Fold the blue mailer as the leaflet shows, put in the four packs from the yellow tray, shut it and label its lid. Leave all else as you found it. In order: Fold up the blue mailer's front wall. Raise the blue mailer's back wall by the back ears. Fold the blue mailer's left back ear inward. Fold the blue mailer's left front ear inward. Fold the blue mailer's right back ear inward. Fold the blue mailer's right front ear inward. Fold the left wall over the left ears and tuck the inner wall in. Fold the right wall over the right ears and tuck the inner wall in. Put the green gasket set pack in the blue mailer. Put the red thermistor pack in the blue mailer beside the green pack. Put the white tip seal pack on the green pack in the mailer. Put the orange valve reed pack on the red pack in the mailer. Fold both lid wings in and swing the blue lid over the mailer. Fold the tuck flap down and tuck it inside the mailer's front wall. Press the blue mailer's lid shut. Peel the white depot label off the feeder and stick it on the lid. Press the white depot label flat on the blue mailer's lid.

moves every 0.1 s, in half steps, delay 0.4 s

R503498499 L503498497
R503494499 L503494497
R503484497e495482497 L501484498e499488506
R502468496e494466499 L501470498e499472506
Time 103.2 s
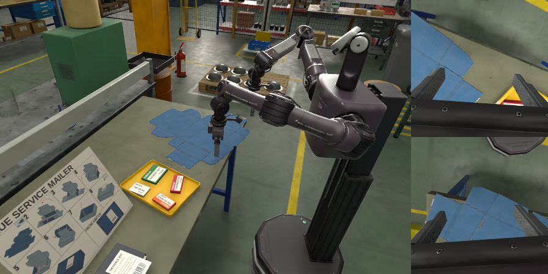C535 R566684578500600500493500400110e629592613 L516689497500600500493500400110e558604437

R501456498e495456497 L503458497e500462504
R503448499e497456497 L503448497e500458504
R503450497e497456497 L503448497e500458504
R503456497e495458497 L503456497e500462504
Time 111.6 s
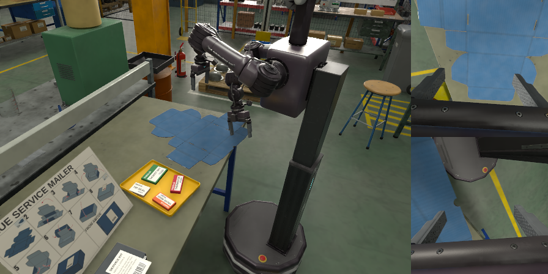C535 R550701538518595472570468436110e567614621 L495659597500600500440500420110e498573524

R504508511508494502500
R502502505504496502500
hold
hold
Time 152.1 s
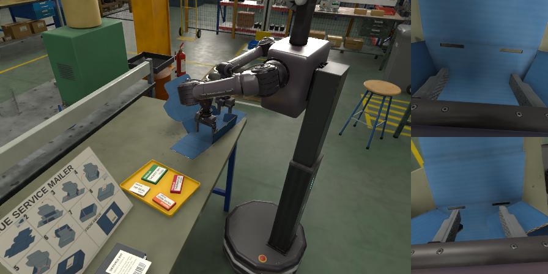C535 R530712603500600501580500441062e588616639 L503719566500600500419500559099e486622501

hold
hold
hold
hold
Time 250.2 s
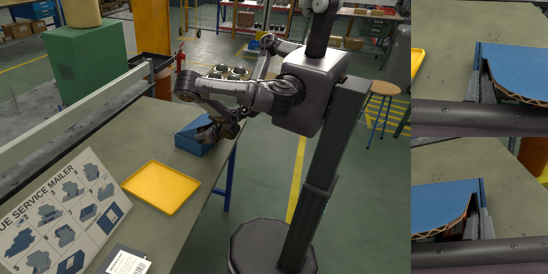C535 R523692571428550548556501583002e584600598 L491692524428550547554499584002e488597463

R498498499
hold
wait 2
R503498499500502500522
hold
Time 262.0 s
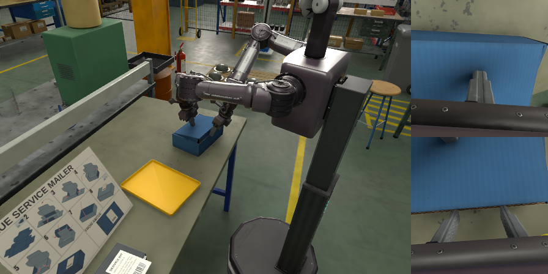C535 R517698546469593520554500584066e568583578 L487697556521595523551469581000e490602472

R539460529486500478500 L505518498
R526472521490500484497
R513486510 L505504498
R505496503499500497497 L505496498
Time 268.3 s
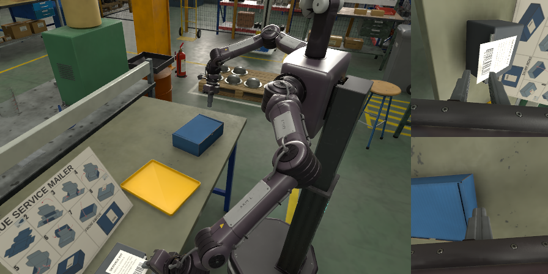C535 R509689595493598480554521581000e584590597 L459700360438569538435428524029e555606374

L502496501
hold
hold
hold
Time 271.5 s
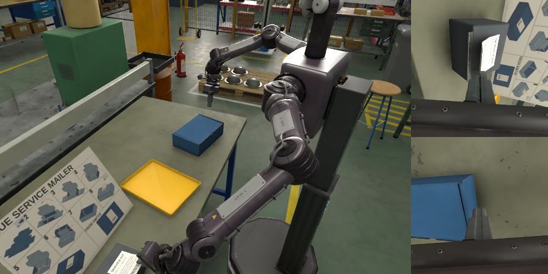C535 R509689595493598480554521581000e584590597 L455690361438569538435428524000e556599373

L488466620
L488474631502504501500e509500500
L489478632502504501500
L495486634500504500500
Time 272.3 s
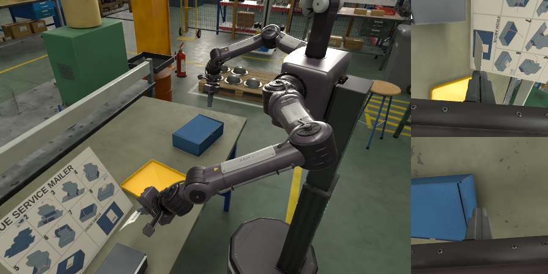C535 R509689595493598480554521581000e584590597 L450671399440569540436428527000e562591374

L519498635
L524498633500504500500
L529498632500504500500e431518510
L532498632500504500500e424522517
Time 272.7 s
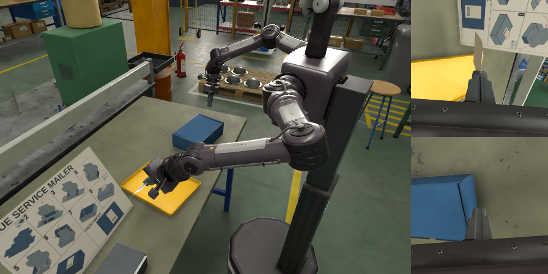C535 R509689595493598480554521581000e584590597 L451671430441569542436429529000e555593374

L534498631499504502500e408518528
L541498629500504500500e399518537
L547498628500504500500
L553498624500504500500
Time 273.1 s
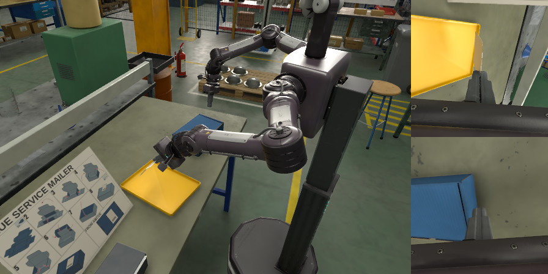C535 R509689595493598480554521581000e584590597 L456671460443569544437428531000e541597376

L557498624500504500500
L560498623500504500500
L563498620500504500500e392516624
L568498620500504500500e400512648
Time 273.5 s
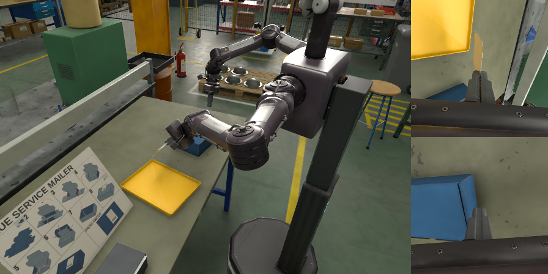C535 R509689595493598480554520581000e584590597 L465671488444569546438428533000e518600387

L571496617500504500500e419512665
L578498616500504500500e441518680
L580498612500504500500e465522680
L581498606500504500500e490518674
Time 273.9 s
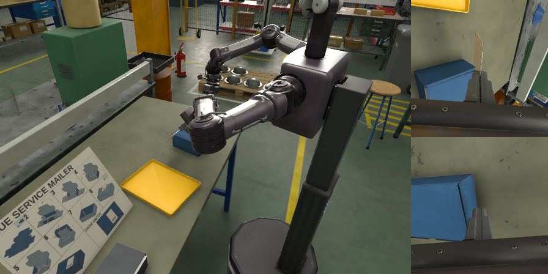C535 R509689595493598480554520581000e584589597 L478671515445569547439428535000e495604413

L581498597500504500500e507490664
L569496580e519466639
L553498558500502500500e524460600
L530500530e514476551
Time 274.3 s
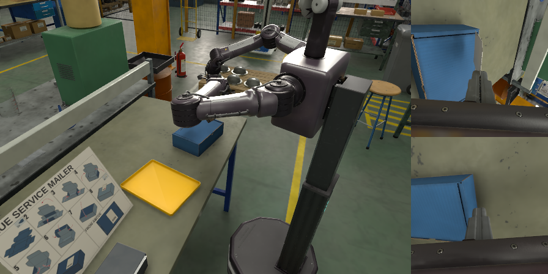C535 R509689595493598480554521581000e584589597 L494671541447569549441428536000e487608452

Le506492511
hold
hold
L503498497
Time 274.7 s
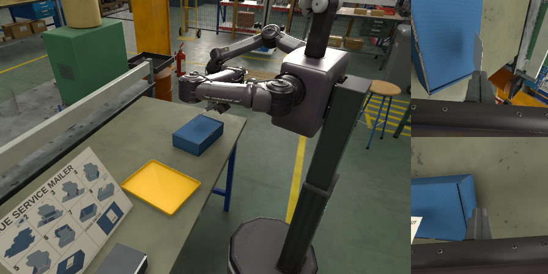C535 R510689595493598480554521581000e584589598 L507671557448569550442428538000e491601475

hold
L503500499
L497506501e498490499
L495512502e501494498
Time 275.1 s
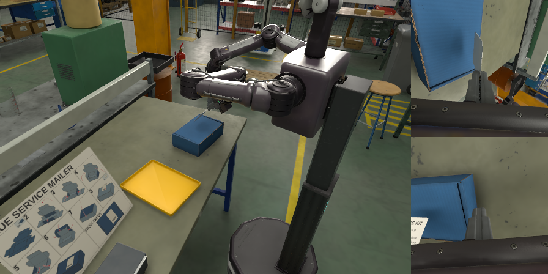C535 R509689595493598480554521581000e584589597 L507671557448569550441428538000e491601475

L491518505e498504495
L489524506e499508493
L488524508
L490524507
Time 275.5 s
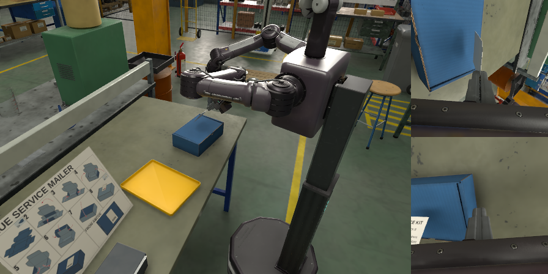C535 R509689595493598480554521581000e584589597 L506672558448569550441428538000e491600475

L491526505
L497526501
L507524494
R498500490 L513524491
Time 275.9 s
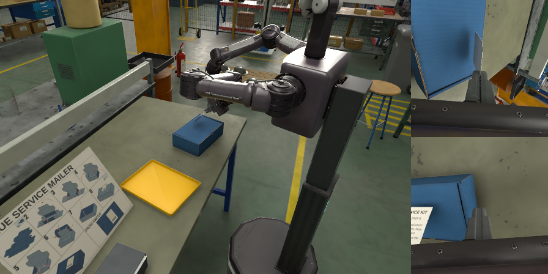C535 R509689595493598480554521581000e584589598 L503677560448569550441428538000e491602474

R490502480 L516526490
R477506465 L514526489
R466508449 L511528490
R460510439 L508528493e506506507
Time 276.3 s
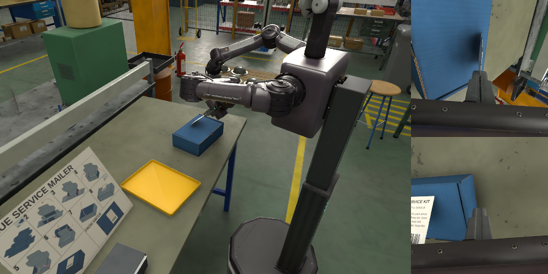C535 R509689595493598480554521581000e584590597 L503683560448569550441428538000e491605474

R458512434 L510528493e504502511
R459512432 L510524493
R465518433 L507516494
R471520438 L505508498
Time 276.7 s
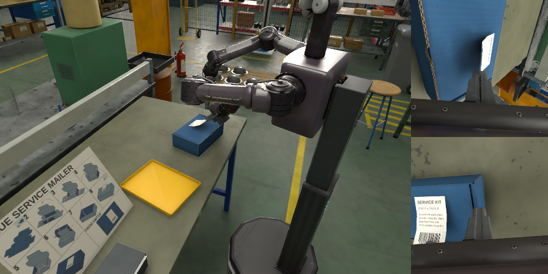C535 R503691586493598480554521581000e577592592 L506690558448569550441428538000e491608475

R479520446
R486518463
R498516481 L503498499
R502512496
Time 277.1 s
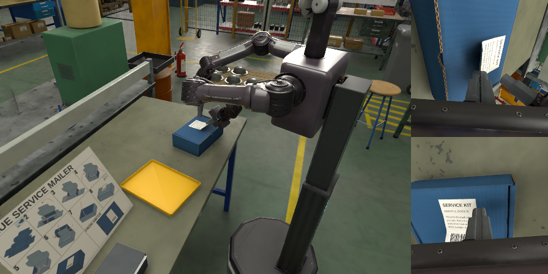C535 R495694574493598480554521581000e570595585 L507695557448569550441428538000e492609476

R504508500
R504508500 L503498499500500500533
hold
hold
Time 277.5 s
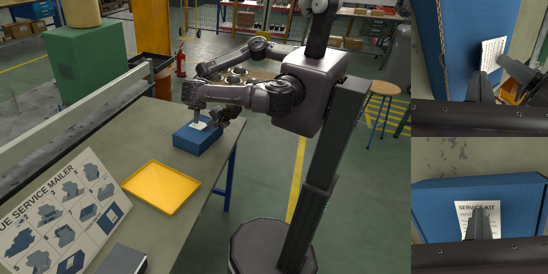C535 R491699565493598480554520581000e566599580 L507695557448569550441428538000e492609476

hold
hold
hold
hold
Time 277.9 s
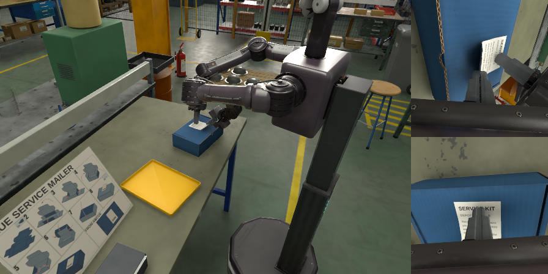C535 R491699565493598480554521581000e566600579 L507695557448569550441428538000e492609476

hold
L507498494
L518496489
L531490481
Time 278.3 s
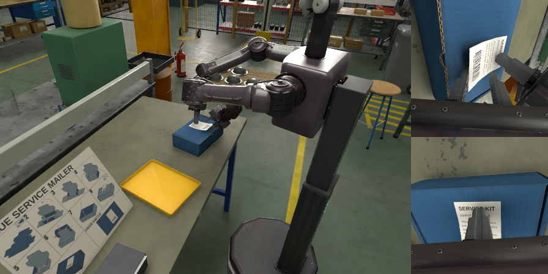C535 R491699565493598480554521581000e566600579 L507695557448569550441428538033e492609476

L539482474
L537478464500500500504
L524472458e500516487
L504468453500498500511e493500477
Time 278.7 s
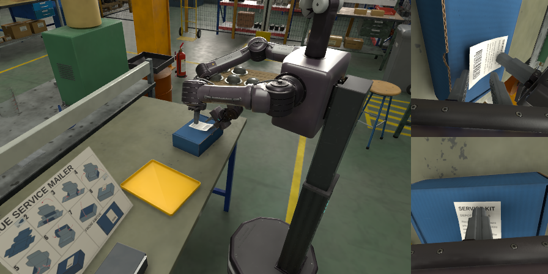C535 R491699565493598480554521581000e566600579 L509694556448569550441428538033e492611476

L488468450e483484461
L478470448499500502519
L478472448
L482474454500500500503
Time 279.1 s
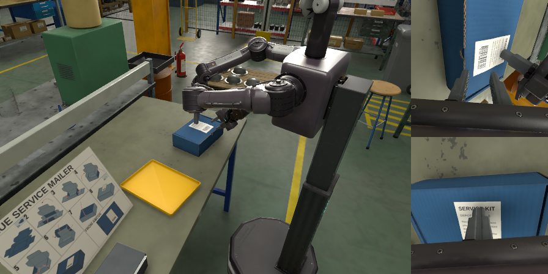C535 R491699565493598480554521581000e566600579 L516689547448569550441428538033e492615472

L486480465
L492486479
hold
L502498501
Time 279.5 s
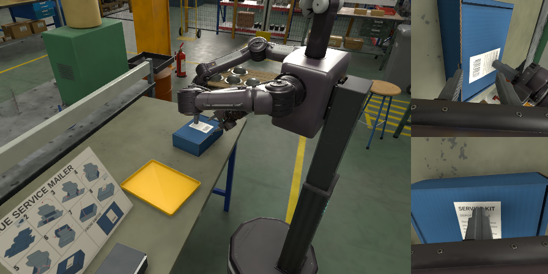C535 R491699565493598480554521581000e566600579 L511683536448569550442428538055e488610459

hold
hold
hold
hold
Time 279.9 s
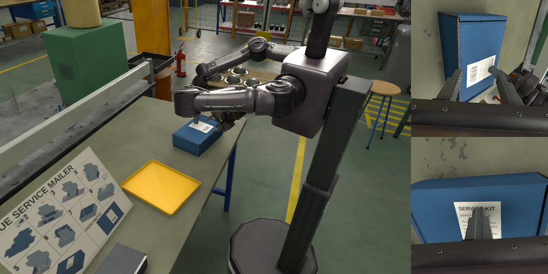C535 R491699565493598480554521581000e566600579 L509681532448569550441428538055e487608455

L504498502
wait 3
R504498500
R508490497
R518488491
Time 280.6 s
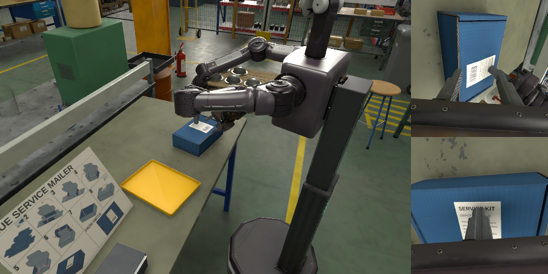C535 R491699565493598480554521581000e566600579 L509681532448569550441428538055e487608455

R530490483
R538496480
R536502479
R525508485
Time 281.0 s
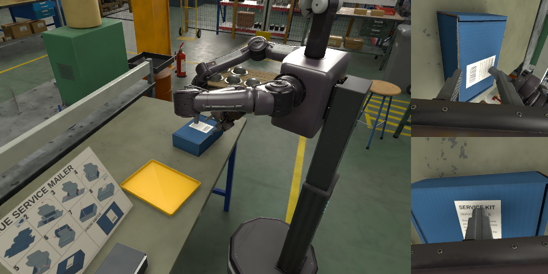C535 R492698564493598480555520581000e567599581 L508681532448569550441428538055e487608455

R512512492
R505510498
R503506499
hold
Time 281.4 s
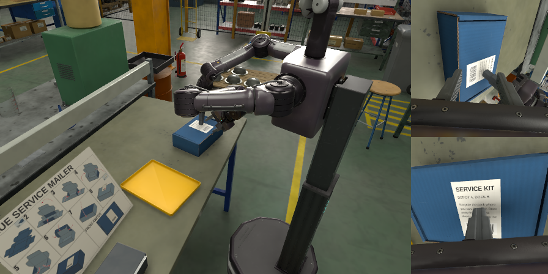C535 R498699560493598480554521581000e571598586 L509681532448569550441428538055e487608455

hold
R504498500
R505490498
R518488491
